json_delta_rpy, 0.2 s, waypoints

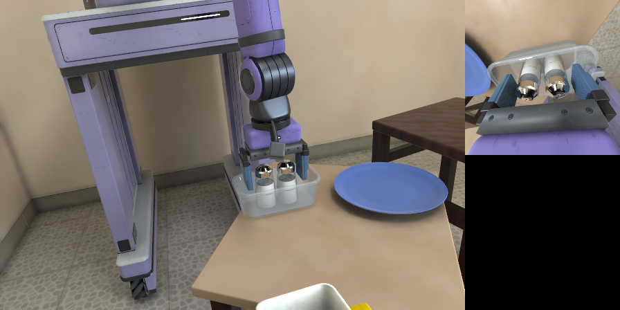R 750 159 65, 0 0 -100, -2 -100 0, 94. Camera 1329 3 377, -91 13 -40, 19 98 -12

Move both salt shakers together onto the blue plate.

{"arm": {"position": {"x": -0.4, "y": -0.3, "z": -7.1}, "rotation": {"roll": 0.2, "pitch": -0.4, "yaw": 0.0}, "grip": 0.57}}
